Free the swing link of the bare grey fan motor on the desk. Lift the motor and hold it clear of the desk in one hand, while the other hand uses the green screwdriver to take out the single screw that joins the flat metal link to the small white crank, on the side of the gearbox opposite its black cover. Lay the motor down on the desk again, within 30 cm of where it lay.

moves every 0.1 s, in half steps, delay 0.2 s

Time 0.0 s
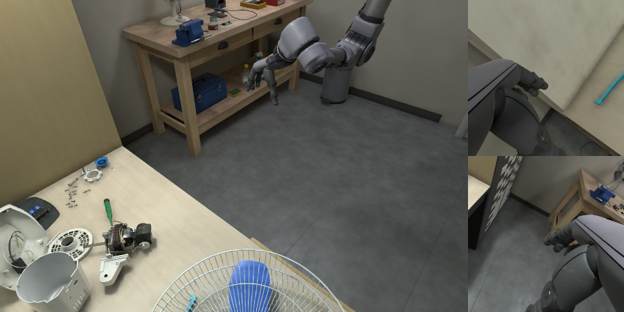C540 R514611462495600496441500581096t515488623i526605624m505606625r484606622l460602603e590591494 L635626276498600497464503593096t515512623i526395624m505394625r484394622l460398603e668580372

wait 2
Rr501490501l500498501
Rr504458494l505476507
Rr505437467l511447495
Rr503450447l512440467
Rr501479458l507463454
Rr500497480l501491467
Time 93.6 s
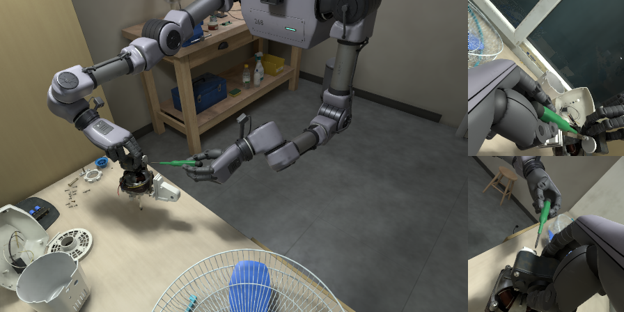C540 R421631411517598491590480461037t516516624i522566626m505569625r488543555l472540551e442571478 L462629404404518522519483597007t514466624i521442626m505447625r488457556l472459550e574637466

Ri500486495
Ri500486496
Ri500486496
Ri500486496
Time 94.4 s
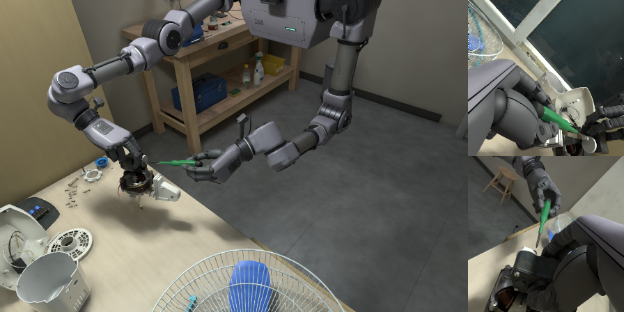C540 R421631411517598491590480461037t516516624i522566626m505569625r488543555l472540551e442571478 L462629404404518522519483597006t515466624i521442626m505447625r488457556l472459550e574637466

Ri500486495
Ri500486495
Ri500486496
Ri500486496
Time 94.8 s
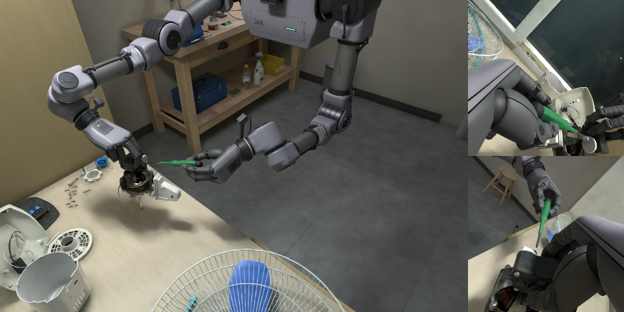C540 R421631411517598491590480461037t516516624i522566625m505569625r488543555l472540551e442571478 L462629404404518522519483597006t515466624i521442626m505447625r488457556l472459550e574637466

Ri500486496
Ri500486496
Ri500486496
Ri500486496
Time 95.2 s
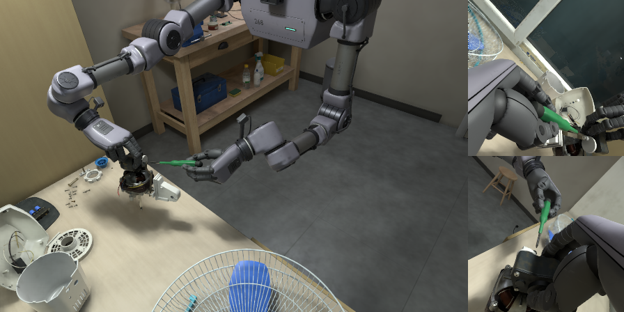C540 R421631411517598491590480461037t516516624i522566626m505569625r488543555l472540551e442571478 L462629404404518522519483597006t515466624i521442626m505447625r488457556l472459550e574637466

Ri500486495
Ri500486495
Ri500486495
Ri500486496
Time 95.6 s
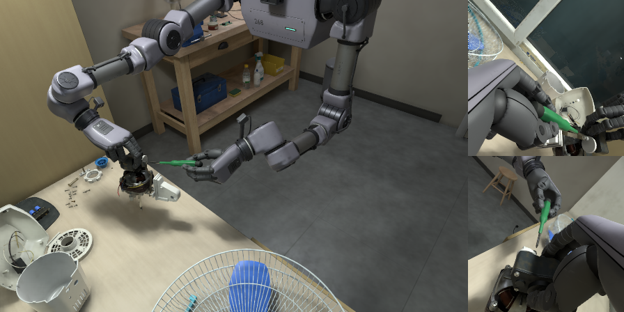C540 R421631411517598491590480461037t516516624i522566626m505569625r488543555l472540551e442571478 L462629404404518522519483597006t515466624i521442626m505447625r488457556l472459550e574637466

Ri500486496
Ri500486496
Ri500486496
Ri500486496
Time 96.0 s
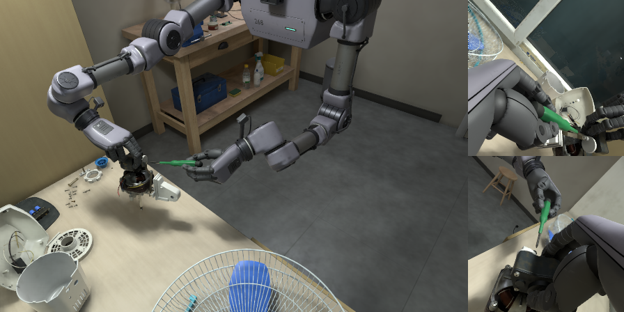C540 R421631411517598491590480461037t516516624i522566626m505569625r488543555l472540551e442571478 L462629404404518522519483597006t515466624i521442626m505447625r488457556l472459550e574637466

Ri500486495
Ri500486495
Ri500486495
Ri500486496
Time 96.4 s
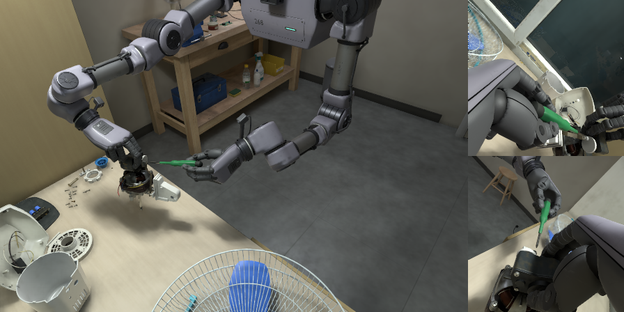C540 R421631411517598491590480461037t516516624i522566625m505569625r488543555l472540551e442571478 L462629404404518522519483597006t515466624i521442626m505447625r488457556l472459550e574637466

Ri500486496
Ri500486496
Ri500486496
Ri500486496
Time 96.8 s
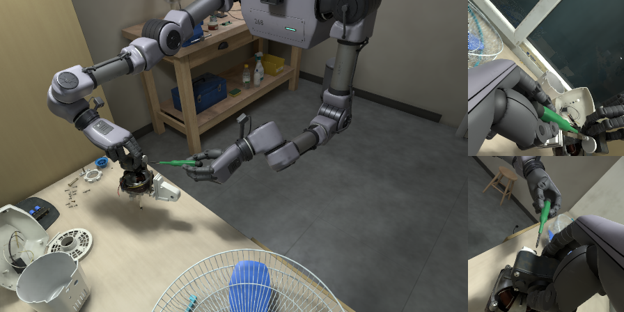C540 R421631411517598491590480461037t516516624i522566626m505569625r488543555l472540551e442571478 L462629404404518522519483597006t515466624i521442626m505447625r488457556l472459550e574637466

Ri500486495
Ri500486495
Ri500486495
Rt502533491i500486496
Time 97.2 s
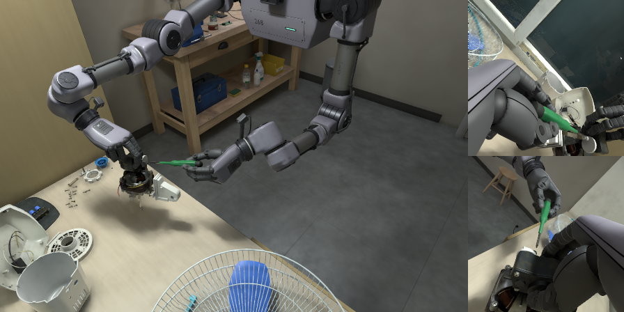C540 R421631411517598491590480461037t516516624i522566625m505569625r488543555l472540551e442571478 L462629404404518522519483597006t515466624i521442626m505447625r488457556l472459550e574637466

Ri500486496
Ri500486496
Ri500486496
Ri500486496
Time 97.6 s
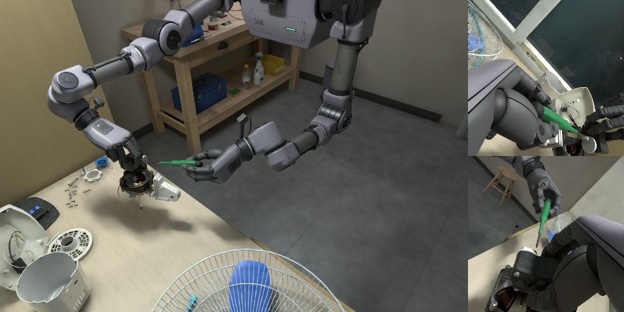C540 R421631411517598491590480461037t516516624i522566626m505569625r488543555l472540551e442571478 L462629404404518522519483597006t515466624i521442626m505447625r488457556l472459550e574637466

Ri500486495
Ri500486495
Ri500486495
Ri500486496
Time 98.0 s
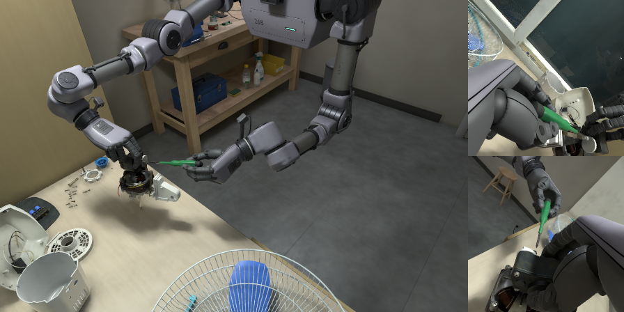C540 R421631411517598491590480461037t516516624i522566625m505569625r488543555l472540551e442571478 L462629404404518522519483597006t515466624i521442626m505447625r488457556l472459550e574637466

Ri500486496
Ri500486496
Ri500486496
Ri500486496
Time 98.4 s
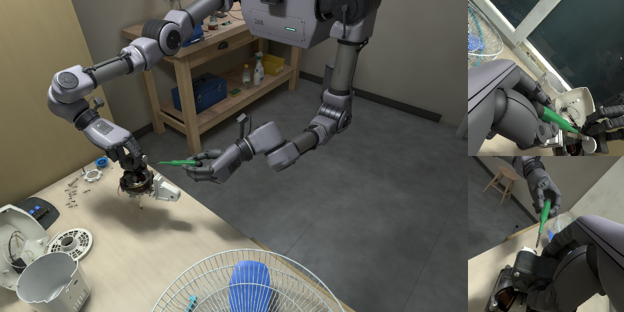C540 R421631411517598491590480461037t516516624i522566626m505569625r488543555l472540551e442571478 L462629404404518522519483597006t515466624i521442626m505447625r488457556l472459550e574637466

Ri500486495
Ri500486495 L500502498500502504500
Ri500486495 L500510496503504510500
Ri500486496 L500518494503504512500
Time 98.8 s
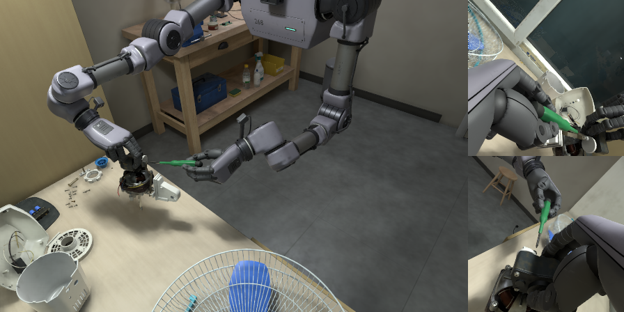C540 R421631411517598491590480461037t516516624i522566625m505569625r488543555l472540551e442571478 L462630404404517523520484597006t515466624i521442626m505447625r488457556l472459550e574637466

Ri500486496 L500518494503502512500
Ri500486496 L498512496503500510500
Ri500486496 L496506498
Ri500486496
